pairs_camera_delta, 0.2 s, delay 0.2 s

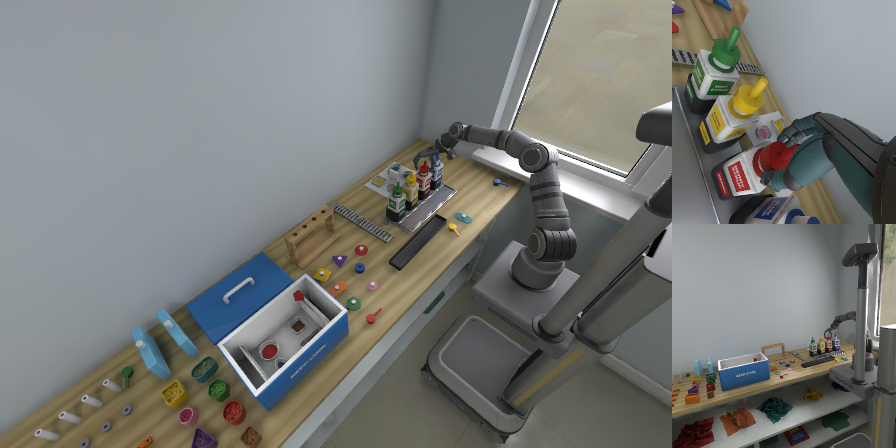R 377 -238 1407, 6 67 74, -93 -22 28, 42, tips 13 12 105, 20 67 105, 5 67 105. Base. Camera 1059, -6 -67 -74

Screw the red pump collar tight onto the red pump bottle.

position x=+0 y=+1 z=+1 rotation rx=-0.2 ry=-0.3 rz=+0.1 grip=-9 thumb thumb_x=+0 thumb_y=+6 thumb_z=+0 index index_x=+0 index_y=-5 index_z=+0 middle middle_x=+0 middle_y=-5 middle_z=+0 | base forward=+0 left=+0 turn_left=+0.0
